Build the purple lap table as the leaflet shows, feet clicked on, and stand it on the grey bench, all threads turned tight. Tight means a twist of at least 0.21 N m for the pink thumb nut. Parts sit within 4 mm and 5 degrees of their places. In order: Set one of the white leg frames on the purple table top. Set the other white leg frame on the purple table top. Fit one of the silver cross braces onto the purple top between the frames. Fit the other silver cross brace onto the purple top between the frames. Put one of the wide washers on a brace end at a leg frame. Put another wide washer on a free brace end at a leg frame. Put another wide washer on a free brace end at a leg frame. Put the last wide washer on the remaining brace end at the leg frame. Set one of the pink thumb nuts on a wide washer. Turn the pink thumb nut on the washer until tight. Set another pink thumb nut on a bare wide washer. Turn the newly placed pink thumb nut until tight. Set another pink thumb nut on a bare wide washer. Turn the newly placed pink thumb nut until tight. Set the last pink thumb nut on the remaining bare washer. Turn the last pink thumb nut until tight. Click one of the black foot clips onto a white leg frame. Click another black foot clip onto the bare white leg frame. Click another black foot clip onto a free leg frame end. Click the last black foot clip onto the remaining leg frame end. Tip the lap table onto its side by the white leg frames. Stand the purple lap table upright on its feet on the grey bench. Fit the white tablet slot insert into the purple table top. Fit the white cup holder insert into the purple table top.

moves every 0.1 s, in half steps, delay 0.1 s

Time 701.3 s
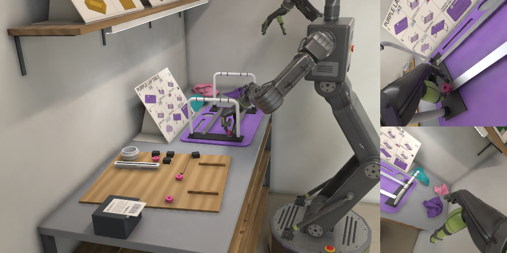C522 R613584802500600500409500542096t515488623i521606624m504606625r487607622l472604602e690583818 L540676678496599487595500469007t502469625i529440626m506455570r490459562l479460556e570615599

Lt495500499i504498499
Lt498502499i502497499
Lt504507500i496494500
Lt512509500i489492500
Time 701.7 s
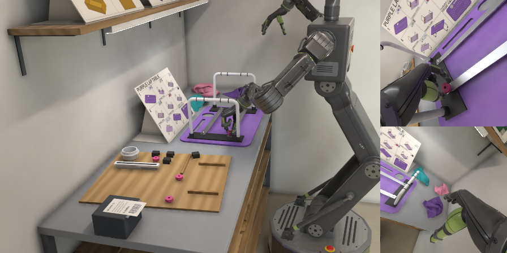C522 R613584802500600500409500542096t515488623i521606624m504606625r487607622l472604602e690583818 L540677678496599487595500469008t497470624i532438625m506455570r490459562l479460556e570615599

Lt516508500i485493500
Lt513503500i488497500
Lt507495499i493505499
Lt503487498i499513498
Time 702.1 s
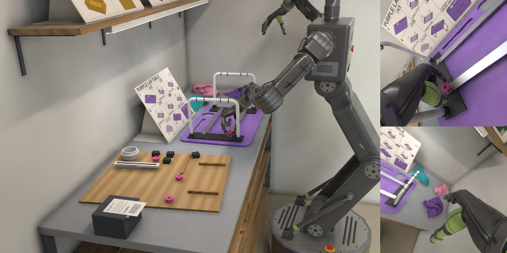C522 R613584802500600500409500542096t515488623i521606624m504606625r487607622l472604602e690583818 L540677678496599487595500469019t514477624i517431625m506455570r490459562l479460556e570615599

Lt502484497i501516497
Lt498486497i502514497
Li503514497
Lt497486497
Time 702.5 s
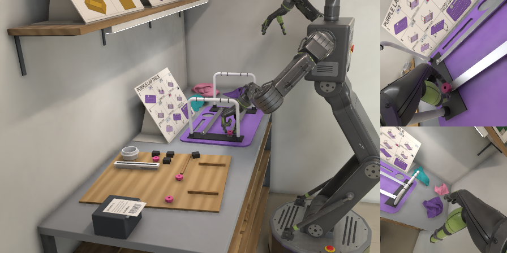C522 R613584802500600500409500542096t515488623i521606624m504606625r487607622l472604602e690583818 L540677678496599487595500469013t514473624i516435625m506455570r490459562l479460556e570615599

Lt497485497i504514496
Lt496484497i504515496
Lt497483497i504515496
Lt498482497i503516496
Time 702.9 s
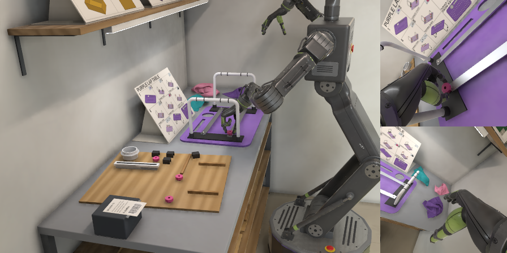C522 R613584802500600500409500542096t515488623i521606624m504606625r487607622l472604602e690583818 L540676678496599487595500469012t508473625i522436626m506455570r490459562l479460556e570615599

Lt500481498i501516496
Li499516496
Lt496497500i503502500
Lt495499499i504498500
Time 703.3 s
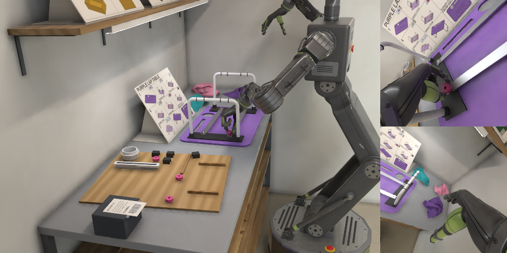C522 R613584802500600500409500542096t515488623i521606624m504606625r487607622l472604602e690583818 L540676678496599488595500469006t501469625i530441626m506455570r490459562l479460556e570615599

Lt496501499
Lt501504499i499494499
Lt508508500i491492500
Lt515508500i486492500
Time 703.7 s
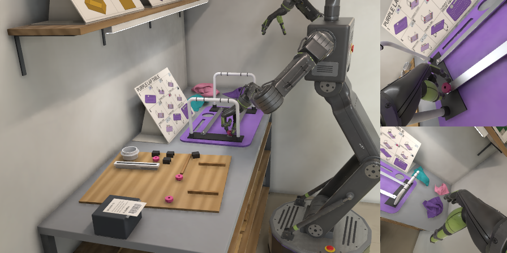C522 R613584802500600500409500542096t515488623i521606624m504606625r487607622l472604602e690583818 L540677678496599487595500469010t499471624i531437625m506455570r490459562l479460556e570615599

Lt515506500i486495500
Lt510499499i492502499
Lt504491498i497510498
Lt502485497i500515497
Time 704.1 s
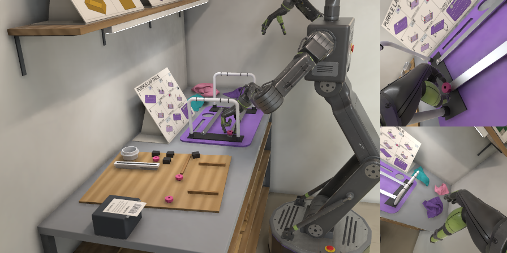C522 R613584802500600500409500542096t515488623i521606624m504606625r487607622l472604602e690583818 L540677678496599487595500469017t515476624i516432625m506455570r490459562l479460556e570615599

Lt498485497i501515497
Li502514497
Lt498486497i504514496
Lt498485497i505515496
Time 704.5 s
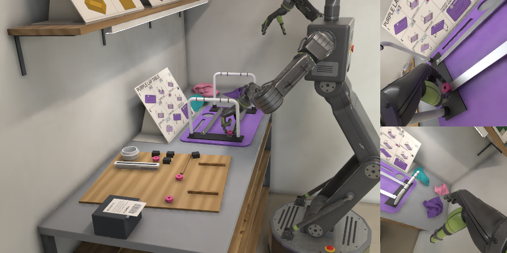C522 R613584802500600500409500542096t515488623i521606624m504606625r487607622l472604602e690583818 L540677678496599487595500469014t513474624i516434626m506455570r490459562l479460556e570615599

Lt497484497i505515496
Lt497483497i504516496
Lt498482498
Lt500481498i501516496
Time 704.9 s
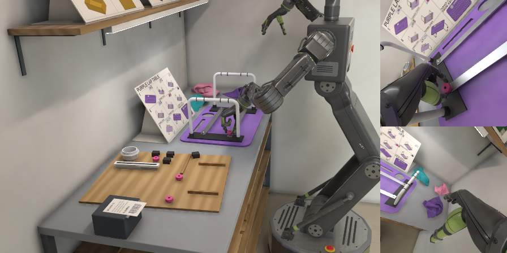C522 R613584802500600500409500542096t515488623i521606624m504606625r487607622l472604602e690583818 L540676678496599487595500469010t505472625i525438626m506455570r490459562l479460556e570615599

Lt502482498i499516496
Lt496496499i503503500
Lt496499500i504499500
Lt495501500i504498500
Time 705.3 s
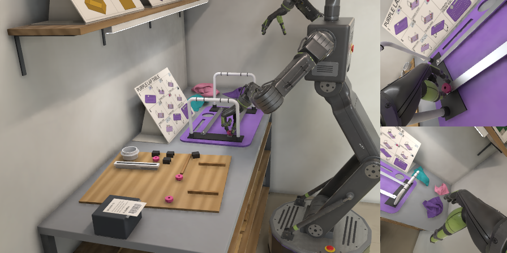C522 R613584802500600500409500542096t515488623i521606624m504606625r487607622l472604602e690583818 L540676678496599487595500469006t499469625i530440626m506455570r490459562l479460556e570615599

Lt499503500i501496500
Lt506507500i495493500
Lt513509500i488492500
Lt515507499i485493499
